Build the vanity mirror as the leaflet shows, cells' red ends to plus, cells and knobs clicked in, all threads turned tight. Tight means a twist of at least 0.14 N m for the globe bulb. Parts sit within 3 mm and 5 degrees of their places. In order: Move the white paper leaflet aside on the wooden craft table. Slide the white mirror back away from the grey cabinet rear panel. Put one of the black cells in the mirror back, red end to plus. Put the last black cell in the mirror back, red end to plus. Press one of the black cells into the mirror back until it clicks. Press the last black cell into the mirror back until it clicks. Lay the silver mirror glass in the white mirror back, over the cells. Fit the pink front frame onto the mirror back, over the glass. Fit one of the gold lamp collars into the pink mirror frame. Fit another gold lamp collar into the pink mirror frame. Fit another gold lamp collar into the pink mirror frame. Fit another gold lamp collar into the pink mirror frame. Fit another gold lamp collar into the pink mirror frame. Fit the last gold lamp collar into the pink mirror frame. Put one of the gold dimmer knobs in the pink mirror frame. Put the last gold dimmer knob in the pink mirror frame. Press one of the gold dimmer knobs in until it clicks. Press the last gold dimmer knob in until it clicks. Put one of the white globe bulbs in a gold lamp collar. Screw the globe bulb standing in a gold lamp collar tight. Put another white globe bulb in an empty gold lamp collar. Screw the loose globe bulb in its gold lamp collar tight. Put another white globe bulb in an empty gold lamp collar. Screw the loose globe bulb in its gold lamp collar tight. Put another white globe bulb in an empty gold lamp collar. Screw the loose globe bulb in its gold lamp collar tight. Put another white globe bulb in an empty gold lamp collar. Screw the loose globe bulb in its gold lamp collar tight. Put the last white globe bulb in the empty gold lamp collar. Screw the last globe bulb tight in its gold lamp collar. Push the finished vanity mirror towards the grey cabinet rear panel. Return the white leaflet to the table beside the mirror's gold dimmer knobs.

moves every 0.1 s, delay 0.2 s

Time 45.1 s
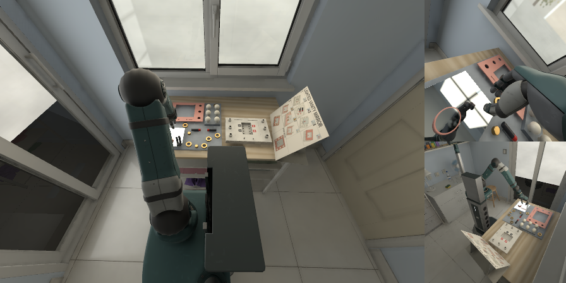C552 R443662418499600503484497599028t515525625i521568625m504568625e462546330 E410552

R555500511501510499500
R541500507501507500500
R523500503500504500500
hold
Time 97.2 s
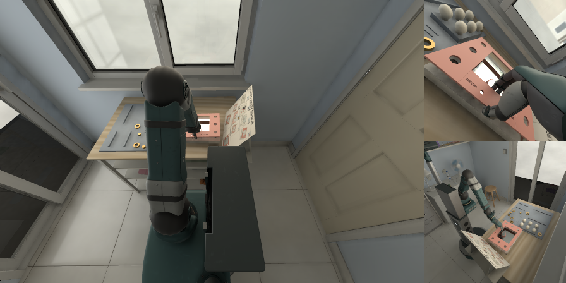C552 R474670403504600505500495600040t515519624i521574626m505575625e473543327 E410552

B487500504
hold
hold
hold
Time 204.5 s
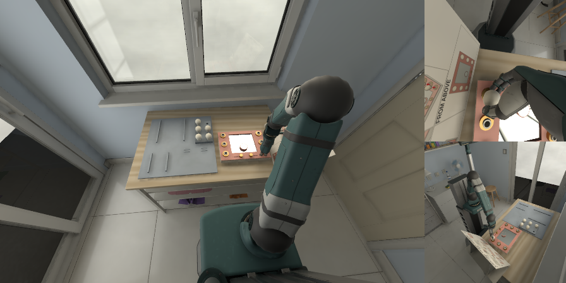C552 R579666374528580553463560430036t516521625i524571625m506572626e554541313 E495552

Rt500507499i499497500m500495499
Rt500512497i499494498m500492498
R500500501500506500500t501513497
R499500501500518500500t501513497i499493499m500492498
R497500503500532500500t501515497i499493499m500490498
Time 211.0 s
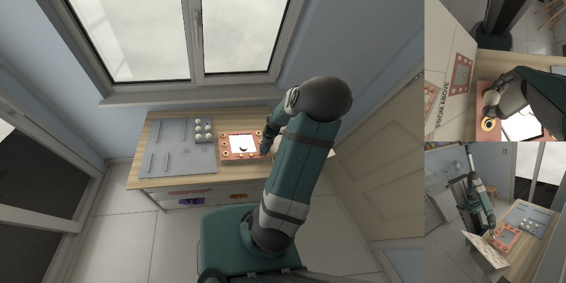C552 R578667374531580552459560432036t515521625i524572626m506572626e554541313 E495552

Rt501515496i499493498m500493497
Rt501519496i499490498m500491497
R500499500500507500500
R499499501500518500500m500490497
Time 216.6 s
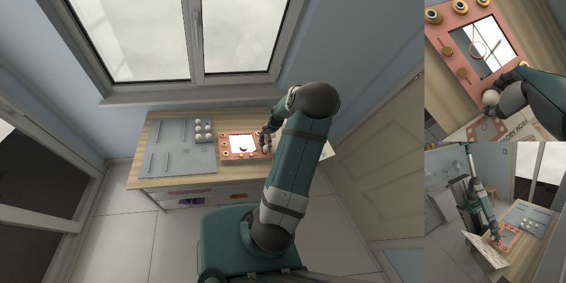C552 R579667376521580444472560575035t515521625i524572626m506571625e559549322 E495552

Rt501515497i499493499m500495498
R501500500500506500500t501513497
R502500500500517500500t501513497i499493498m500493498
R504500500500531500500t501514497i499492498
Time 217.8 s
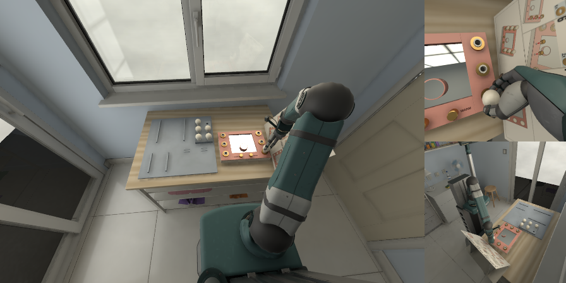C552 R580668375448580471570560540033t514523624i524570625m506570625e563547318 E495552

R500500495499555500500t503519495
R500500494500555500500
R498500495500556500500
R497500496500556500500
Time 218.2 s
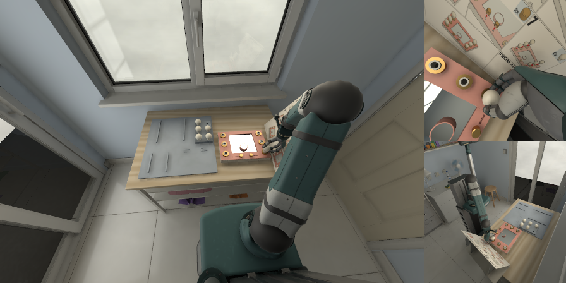C552 R580668375445580524574560470032t514522624i524570625m505570625e562544314 E495552

R497500497500555500500
R496500497500555500500
R495500499500555500500
R496500500500549500500
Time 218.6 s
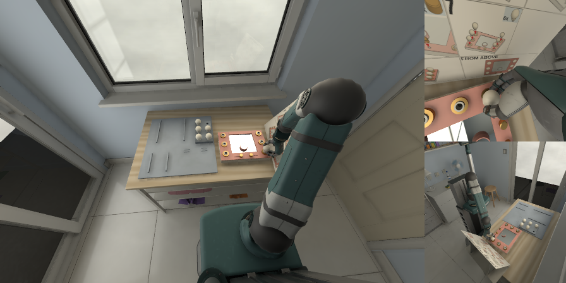C552 R580668374473580554536560429032t514522624i524570625m505570625e559541312 E495552

R497500500500538500500
R499500501500518500500t503510498i499496499m501496498
R502500501500493500500t501500500i500501500m500499500
R505500501500470500500t500498500i500502500m500502500
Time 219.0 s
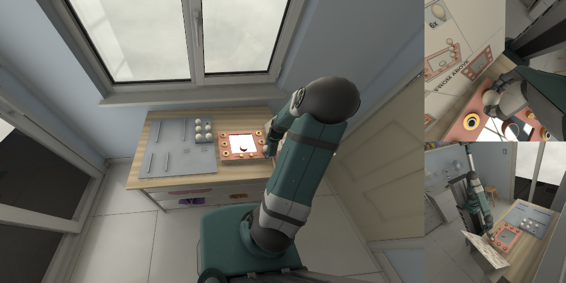C552 R579668374504580560494560420033t514522624i524570625m505570625e556541312 E495552

R506500501500453500500t500496500i500504500m500504500
R506500503501445500500t500496500m500504500
R505500504501442500500
R504500505500441500500i500501500
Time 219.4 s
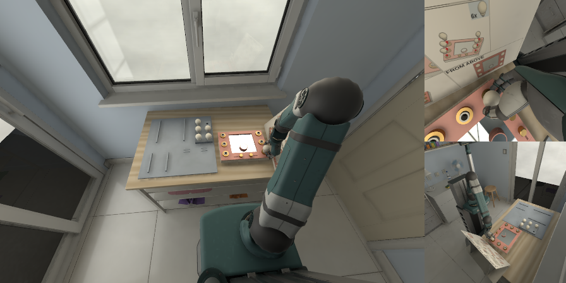C552 R580668375470580552539560431040t514519624i524574625m505574625e559542312 E495552

R503500505500441500500t501500500i500501500m501501500
R502500505500448500500t501506500i500496500m501495500
R501500504500459500500m501495500
R500500502500474500500t501505500i500495500m500495500
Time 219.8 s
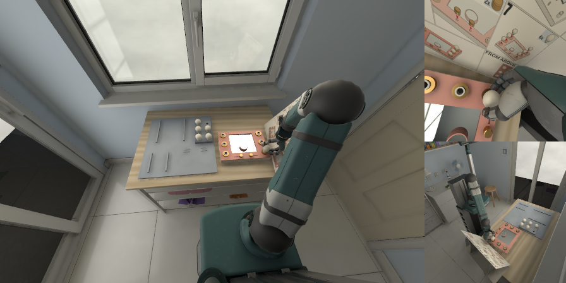C552 R580668375441580513578560482041t514518624i524574625m506574625e562544314 E495552

R500500501501489500500t500499500i500496500m500498500
Rt500501500i499500500m500499500
R500500500500500500500t500509499i500498500m500497499
Rt501516497i499495499m500494498
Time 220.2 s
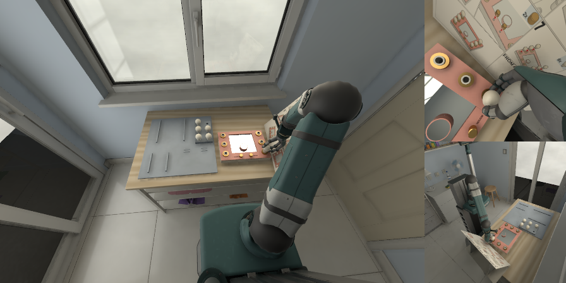C552 R580668375440580500580560501036t515520625i523571625m506571625e563545316 E495552

Rt501520495i499492498m500492497
R500500499500506500500t502527491i499488496m500487495
R500500498500517500500t503532489i498485496m500484494
R500499497500525500500t503533489i498484496m500482494
R500499497500528500500t503533488
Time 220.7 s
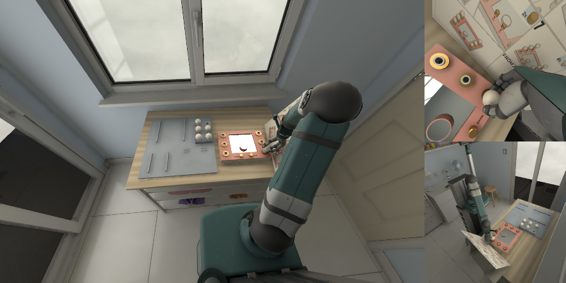C552 R580668375440580503580560496032t515523624i524569625m506571625e562545315 E495552

R500500497500527500500m499482493
R499500498500526500500
R499500498500525500500
R499500497500524500500
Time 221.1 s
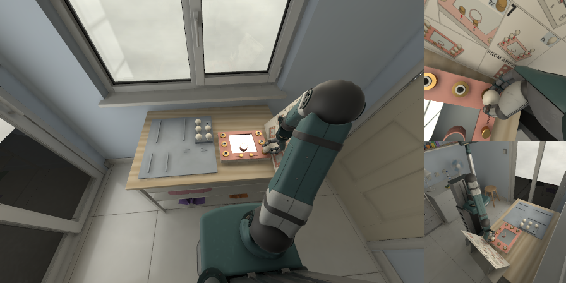C552 R580668375446580527572560465032t514523624i524569625m506571625e561543313 E495552

R498500497499524500500t507534488
R497500498499524500500
R497500498500525500500
R496500498500525500500
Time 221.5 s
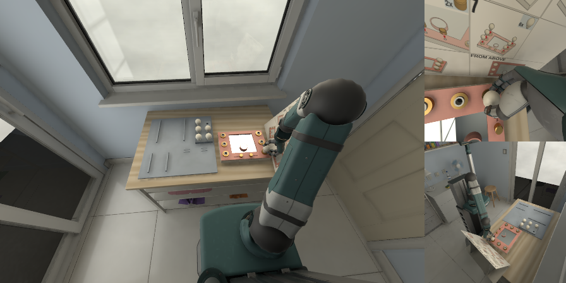C552 R580668375459580544555560442032t511522624i524568625m506571625e560542312 E495552

R496500498500525500500t511534488m499481493
R496500498500524500500
R497500499500519500500
R498500500500510500500
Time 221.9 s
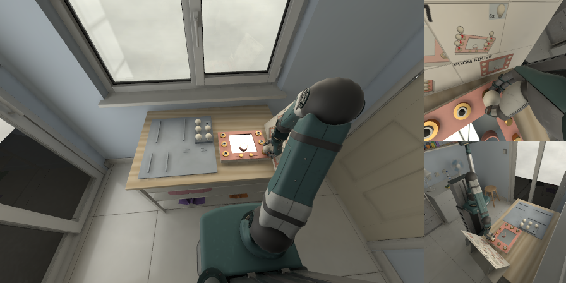C552 R579668374477580556531560427031t509523624i525568625m506571625e558541312 E495552

Rt514534488
R500500501500501500500
Rt516534488
Rt509518496i498493498m500491497
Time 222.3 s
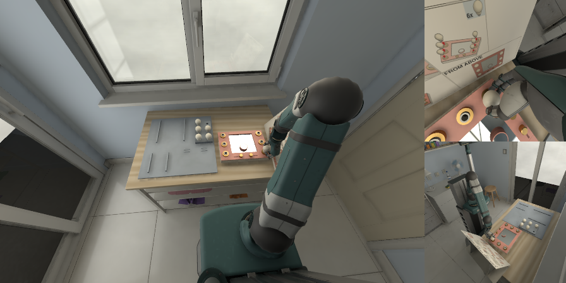C552 R579668374483580558522560423030t509524624i525568625m506570625e558541312 E495552

R500500500t500499500i500499500m500499500
R500496498t500498500i500502500m500502500
R502489495500502500500t500496500i500504500m500504500
R502480492t502490500i499510500m500511500
R502473489t504491500i499510500m500508500
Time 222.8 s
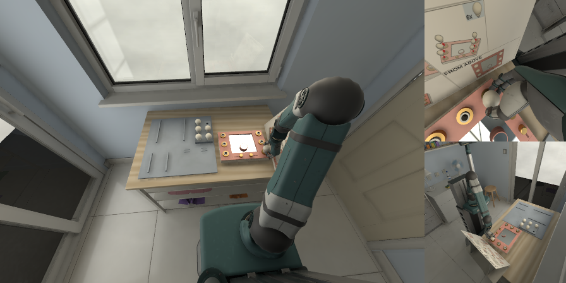C552 R580666373484580558521560423035t508521624i525571625m506573625e557540310 E495552

R499474493501498500500t505495500i499506500m501504500
R494481500502493499500
R484490510503481498500t503501500
R472497520506466497500
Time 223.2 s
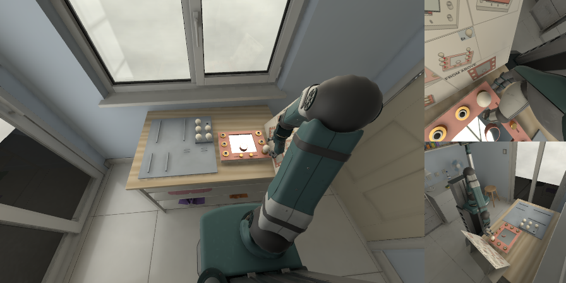C552 R579656371483579559524561425051t513513624i524579625m506580625e554535302 E495552

R464500526508455495500
R459501528508451493500
R457500529509451492500
R456500530509451491500
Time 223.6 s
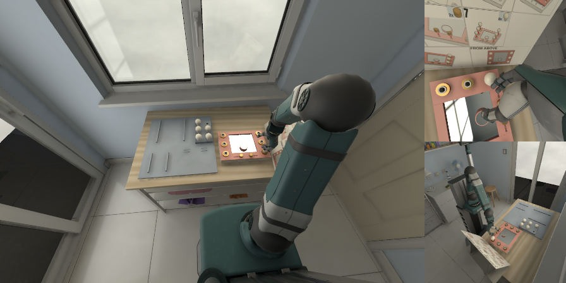C552 R564655380456576547565564458051t515514624i524579625m507580625e550535304 E495552

R455500531509451490500
R454500531509451489500
R453500531509452488500
R452500531510452487500
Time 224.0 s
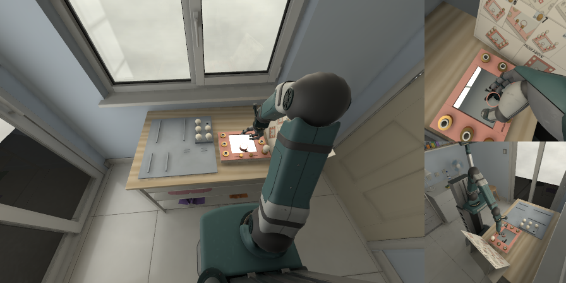C552 R545655391442580519582554520051t515514624i524579625m507580625e545538309 E495552

R451500530511453486500
R450499529511453485500
R450499529512454484500
R449500529512454483500
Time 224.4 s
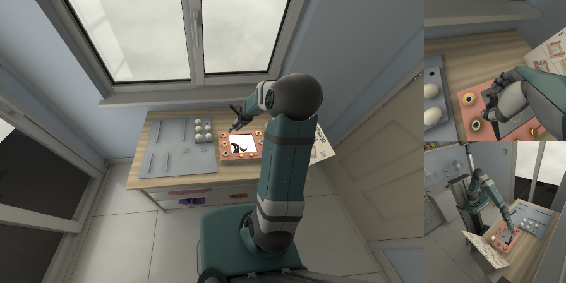C552 R526655403456590494555532577051t515514624i524579625m507580625e538542316 E495552

R448500528513455482500
R447500528514456481500
R451502525513463483500
R457504522510473489500
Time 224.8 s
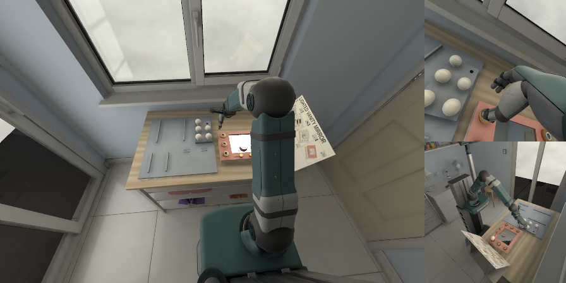C552 R507656415488599492499508600051t515514624i524579625m507580625e530547322 E495552

R470503515506485494500
R485502507502494498500
hold
hold
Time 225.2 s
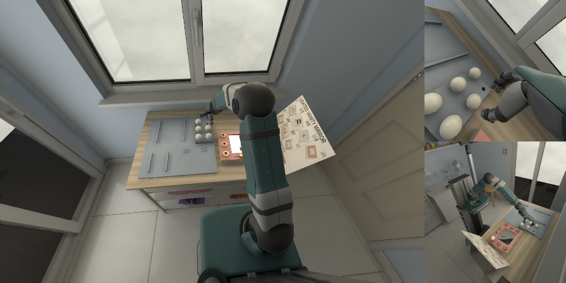C552 R495657421500600500474500596051t515514624i524579625m507580625e524552326 E495552

hold
R496512499501499500500
R493525499
R493530499
R495526500t500505500i500495500m500495500
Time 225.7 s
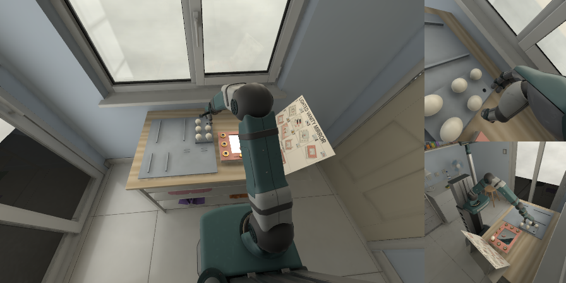C552 R493660421500600501473499596051t515514624i524579625m507580625e523555328 E495552

R497522499500500500500
R499520500i500495500m500495500
R500512500t500504500i500495500m500495500
Ri500495500m500495500
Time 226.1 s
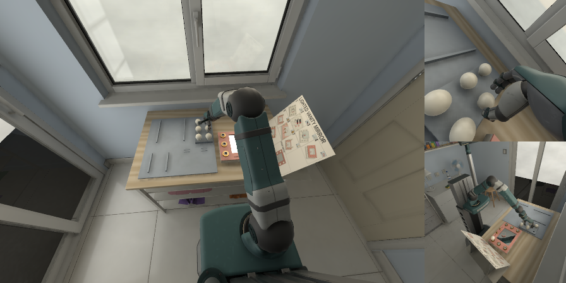C552 R492672421500600500472500596042t515518624i524575625m507575625e521560332 E495552

R500500499t500503500i500495500m500495500
Rt500500501i500494500m500495500
Ri499499500m500499500
Rt501507499i499498499m500498499
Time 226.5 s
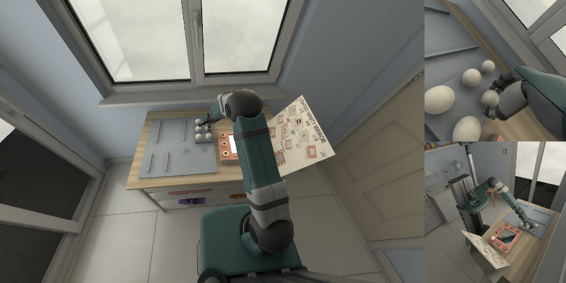C552 R492673421500600500472500596035t515520624i524570626m507570626e521561333 E495552

Rt501514497i499496498m500497498
Rt501516497i499494499m500494498
R500499500t501514497i499493499
R500494500t501514497i499491498m499492498
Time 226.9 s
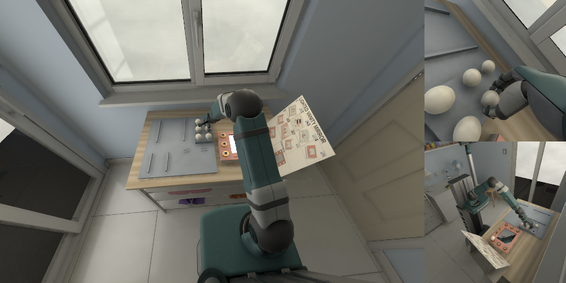C552 R492673421500600500472500596033t515521624i524570625m507570625e521561333 E495552

R500489500
R500486500i499492498
R501484500
R502474500
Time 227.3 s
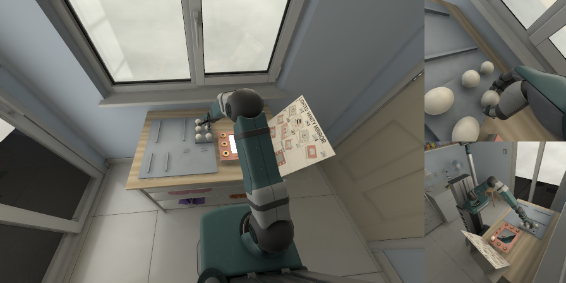C552 R492670421500600500472500596032t515521624i524569625m506569625e522558331 E495552

R506466498500501500500
R523468492500504500500
R543479486500507500500
R558491482500510500500
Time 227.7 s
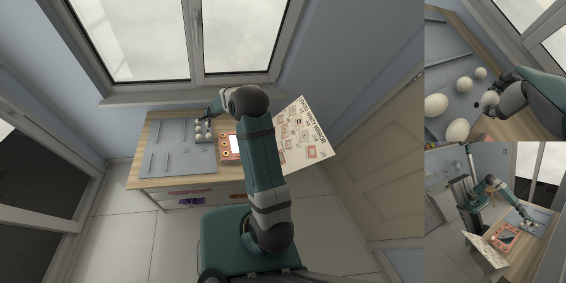C552 R494659420500600501473499596032t515521624i524569625m506569625e525551325 E495552

R564500479500511500500
R566504479499512500500
R567504479499512500500
R568505479500513500500
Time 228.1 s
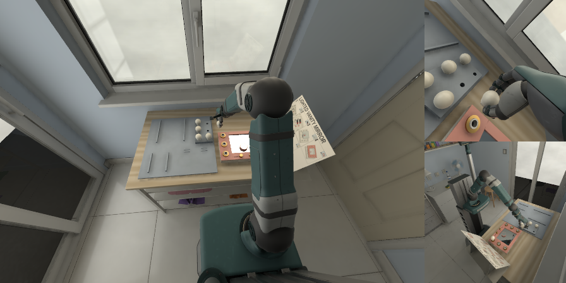C552 R518656412499600501488499599032t515521624i524569625m506569625e535544318 E495552

R569505478500513500500
R569504478500514500500
R568504479499514500500
R566505480499514499500
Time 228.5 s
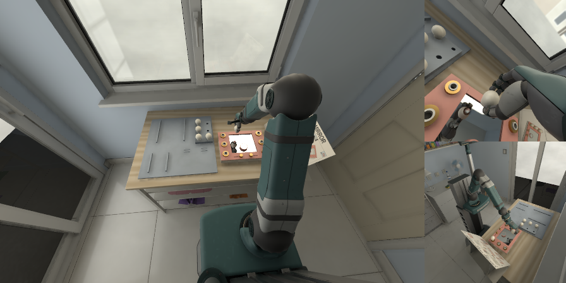C552 R545658404499600501507499600032t515521624i524569625m506569625e544540314 E495552

R561505481500513499500
R550506484500511499500
R538506488500508500500
R522505494
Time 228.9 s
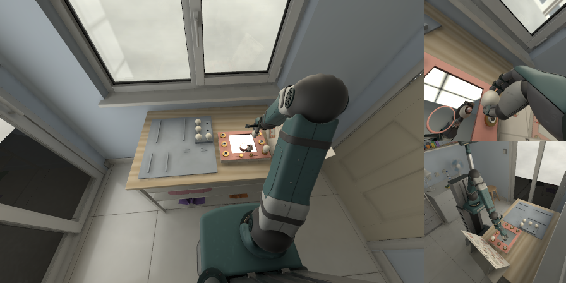C552 R572660395499600501528499596032t515521624i524569625m506569625e553540311 E495552

hold
R503500499500500499500
Rt500515497m500494498
R501500500
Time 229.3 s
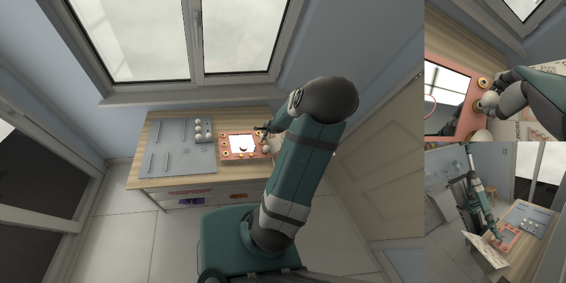C552 R577661393500600501532499595032t515521624i524569625m506569625e555540311 E495552

R501504500
R501507499
R501507499
R500506500
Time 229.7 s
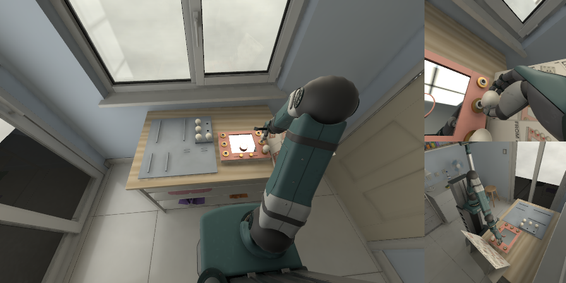C552 R578662393500600501531499595032t514521624i524569625m506569625e555541312 E495552

R500506500
R500505501
R500503500
hold
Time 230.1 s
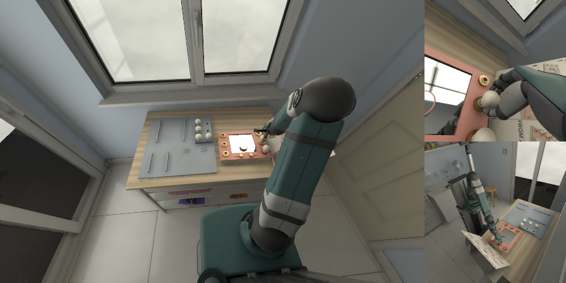C552 R578665393500600501531499595032t514521624i524569625m506569625e556542314 E495552

hold
R501501500
Rt500511498i499494499m500495499
Rt500504500i500498500m500499500
Rt500499500i500501500m500501500
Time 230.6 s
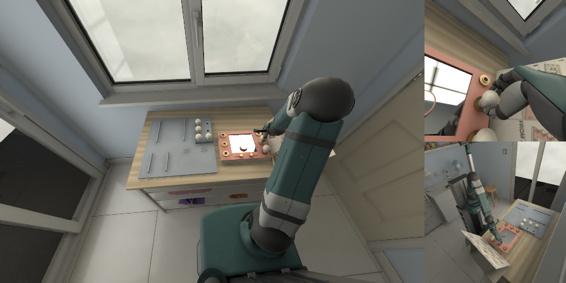C552 R578665393500600501531499595034t515521625i524570626m506569625e556542314 E495552

Rt500497500i500503500m500503500
Rt500495500i500505500m500505500
Rt500494500i500507500m500508500
Rt500497500m500506500
Rm500503500
R500500500498499500500
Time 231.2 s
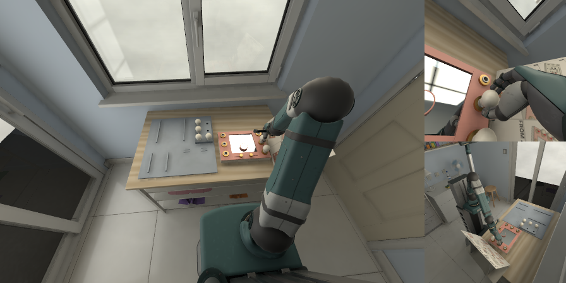C552 R578665393500600501531499595046t515515624i524577626m506577625e556542314 E495552

R499501502490491497500t501501500
R498501504480481495500
R498501505474474494500
R498501504473471496500
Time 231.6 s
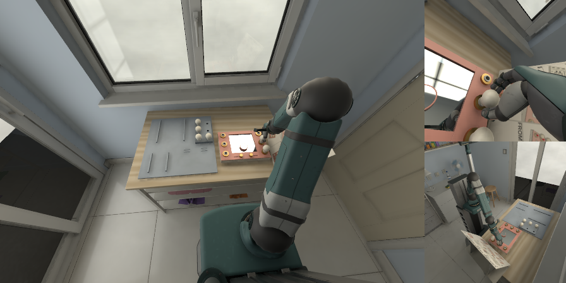C552 R578666393505599487519512597046t515516624i524578626m506577625e556544316 E495552

R498502504473469498500
R497502503474469500500
R498501502478472502500
R498501501483476503500t500501500i499499500m500499500
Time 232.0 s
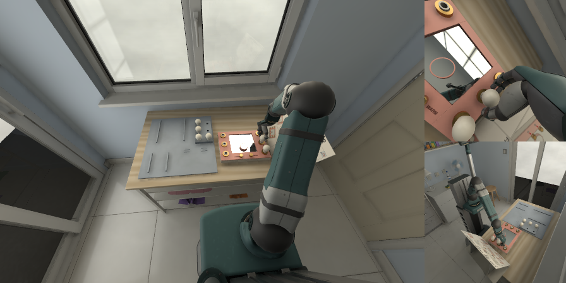C552 R578666394522587456478549585046t515516624i524578626m506577625e557552326 E495552

R498501500490476502500
R497500498497472501500
R497499496500462500500i500499500
R497500495500452500500
